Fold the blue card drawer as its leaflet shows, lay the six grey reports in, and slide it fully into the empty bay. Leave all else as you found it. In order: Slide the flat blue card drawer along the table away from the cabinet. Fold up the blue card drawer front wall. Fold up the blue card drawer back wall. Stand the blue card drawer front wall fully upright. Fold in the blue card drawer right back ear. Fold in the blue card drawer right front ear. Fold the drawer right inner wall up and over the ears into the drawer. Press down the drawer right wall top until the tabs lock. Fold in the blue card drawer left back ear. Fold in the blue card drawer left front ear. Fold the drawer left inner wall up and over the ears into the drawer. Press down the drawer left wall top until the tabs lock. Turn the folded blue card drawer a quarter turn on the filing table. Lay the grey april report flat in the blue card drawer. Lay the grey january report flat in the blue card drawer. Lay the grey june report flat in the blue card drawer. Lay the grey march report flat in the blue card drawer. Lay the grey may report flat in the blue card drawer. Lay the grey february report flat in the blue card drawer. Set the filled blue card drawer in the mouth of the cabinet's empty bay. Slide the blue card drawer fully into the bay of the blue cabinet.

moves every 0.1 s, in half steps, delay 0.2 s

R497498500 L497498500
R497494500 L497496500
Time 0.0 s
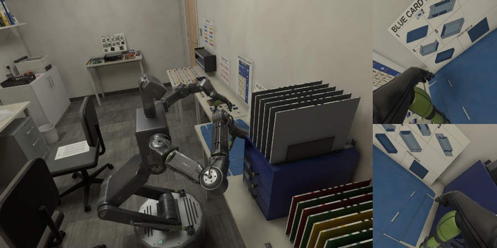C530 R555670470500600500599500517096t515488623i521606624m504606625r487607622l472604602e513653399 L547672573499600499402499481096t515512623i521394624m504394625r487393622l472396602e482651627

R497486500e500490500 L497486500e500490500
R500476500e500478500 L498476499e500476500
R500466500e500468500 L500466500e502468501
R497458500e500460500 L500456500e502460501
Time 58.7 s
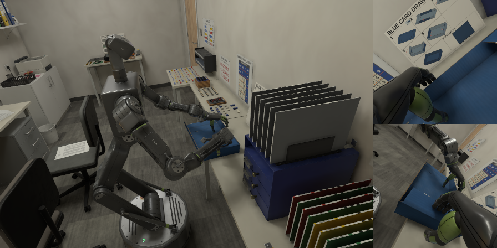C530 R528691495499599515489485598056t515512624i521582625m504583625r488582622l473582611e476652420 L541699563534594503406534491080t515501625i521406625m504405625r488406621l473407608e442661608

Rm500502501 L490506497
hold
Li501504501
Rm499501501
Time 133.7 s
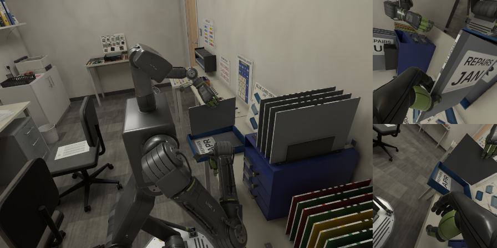C530 R518680442500600500486500599032t515523624i521570626m504571625r487571622l473573609e520665352 L529644541550581531482475595000t515462624i520447625m504448624r488450620l473449610e430588552

L497556500504500501500
L496550505506500502500
L495536506506500502500
L495520506t498488496i500507497m500502499r501500500
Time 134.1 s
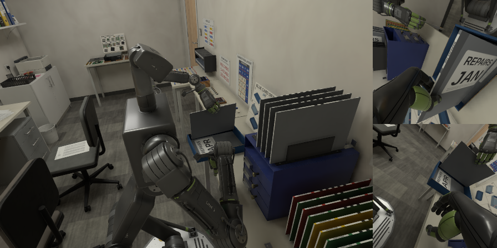C530 R518680442500600500486500599032t515523624i521570626m504571625r487571622l473573609e520665352 L530655543548581534482471594000t515462624i520447625m504448624r488450620l473449610e433590553

L498508503503500500500t499496499i500502499m500501500r501500500
Lt500501500i500499500m500499500r500499500l500499500
Lt500503500i500497500m500497500r499497500l500496500
Lt500505500i500495500m500495500r499494500l500495500
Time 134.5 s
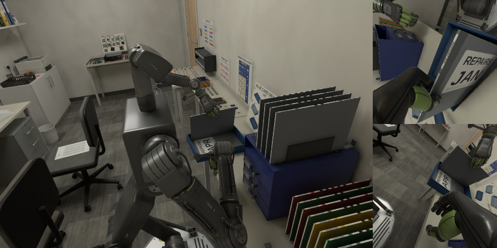C530 R518680442500600500486500599032t515523624i521570626m504571625r487571622l473573609e520665352 L529660544548580537483468593001t515463624i520446625m504448625r488450620l473449610e434591554

Lt500516499i500482500m500482500r499484501l500481500
Lt500513500r500486501
Li501489500r500489501
Lr501493500l500492499
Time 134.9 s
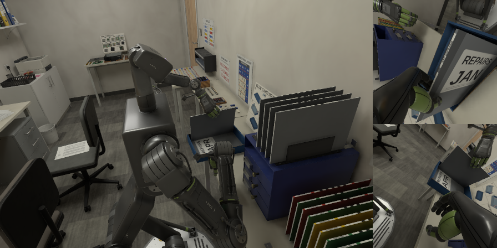C530 R518680442500600500486500599032t515523624i521570626m504571625r487571622l473573609e520665352 L529661545547580537483468593014t515469624i520439625m504441625r487443620l472442610e434591554

Lr500494500
L498498496498498499500m500499501r500497500l500497500
L495500484491496493500
L494504468485494486500
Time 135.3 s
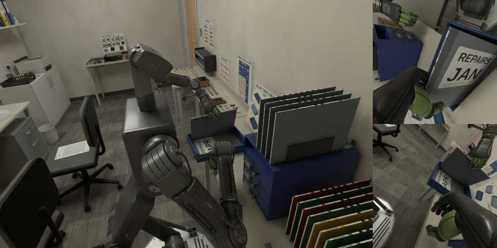C530 R518680442500600500486500599032t515523624i521570626m504571625r487571622l473573609e520665352 L529661544547580537483468593035t515479624i521428625m504429625r488429621l473426609e434591554

L503514454490496490500t500499500
L508526443
L515538435
L516544437
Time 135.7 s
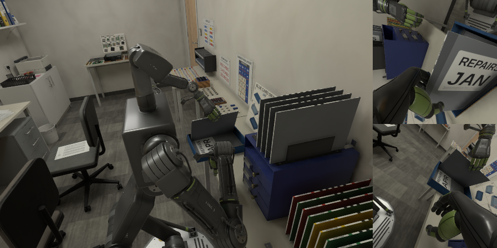C530 R518680442500600500486500599032t515523624i521570626m504571625r487571622l473573609e520665352 L529663538551579533478476594036t515479624i521428625m504428626r487428621l473426609e433590553

L514550440
L512552446
L510552452
L507550458
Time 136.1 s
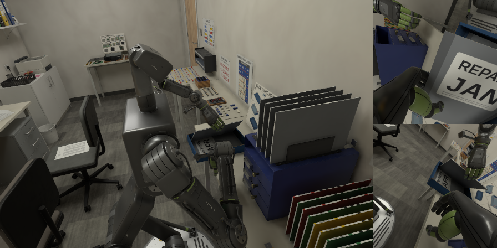C530 R518680442500600500486500599032t515523624i521570626m504571625r487571622l473573609e520665352 L532673525551580532478476595035t515478624i521428625m504428626r487427621l473426609e441597556

L508546461
L507540462
L504526468
L504516472
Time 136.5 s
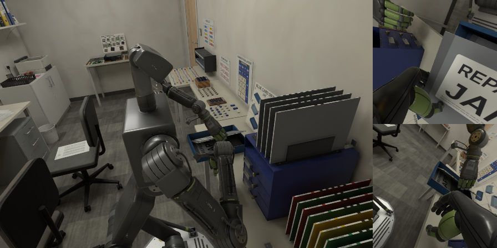C530 R518680442500600500486500599032t515523624i521570626m504571625r487571622l473573609e520665352 L535685516551580532478476595035t515478624i521428625m504428626r487427621l473426609e448609557

L505506474
L503496477
L501474483
L501454488
